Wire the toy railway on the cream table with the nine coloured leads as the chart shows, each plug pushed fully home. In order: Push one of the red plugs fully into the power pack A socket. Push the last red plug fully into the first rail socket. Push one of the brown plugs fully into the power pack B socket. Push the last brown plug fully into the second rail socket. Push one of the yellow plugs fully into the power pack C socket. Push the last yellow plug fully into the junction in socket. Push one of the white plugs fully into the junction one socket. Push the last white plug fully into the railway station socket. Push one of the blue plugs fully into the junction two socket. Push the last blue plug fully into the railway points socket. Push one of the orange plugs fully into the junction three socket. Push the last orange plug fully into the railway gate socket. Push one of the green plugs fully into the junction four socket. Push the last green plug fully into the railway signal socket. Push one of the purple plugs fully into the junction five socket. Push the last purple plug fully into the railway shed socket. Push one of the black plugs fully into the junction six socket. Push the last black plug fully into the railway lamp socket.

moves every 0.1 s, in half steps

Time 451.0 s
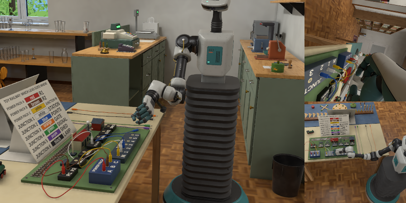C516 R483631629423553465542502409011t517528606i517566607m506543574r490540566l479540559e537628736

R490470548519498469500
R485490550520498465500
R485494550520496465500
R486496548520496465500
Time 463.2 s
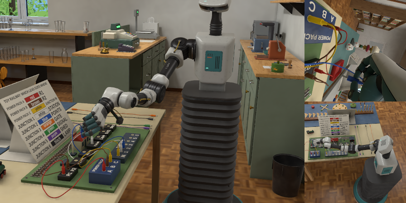C516 R434629571419546464541500409000t519536606i519556608m506546563r489543556l478542551e506609676

R452580557t501514492i502486491
R457580561t501510495i501491494m500500499
R463572552t501507496i501493496
R469568546i501493496
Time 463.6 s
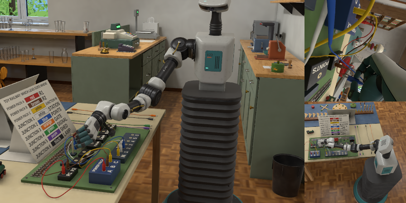C516 R425645582418544463541500409000t519536606i519556608m506546562r489543556l478542551e501616685

R482554530
R494542517
R500520504
R503506503
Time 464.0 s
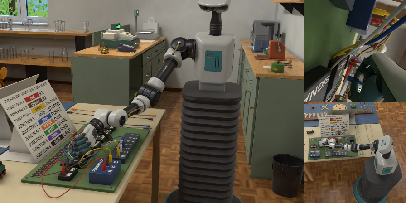C516 R423653585418544463541500409000t519536606i519556608m506546562r489543556l478542551e500617687

hold
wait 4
R504492501
hold
hold
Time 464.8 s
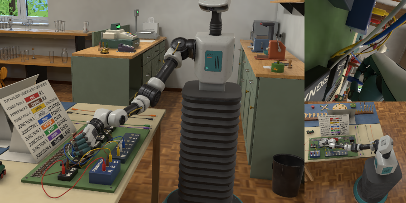C516 R423653585418544463541500409000t519536606i519556608m506546562r489543556l478542551e500617687

hold
R509498505
R514498508
hold
